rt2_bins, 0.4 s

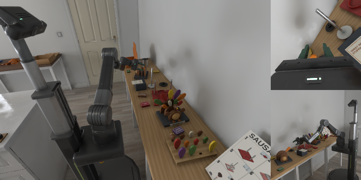R 476 656 198, 89 5 -46, -35 -57 -74, 49. Base. Camera 186 -610 744, 13 84 -53, 98 -19 -5

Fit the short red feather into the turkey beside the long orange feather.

0 139 46 160 121 148 105 142 128 128 128
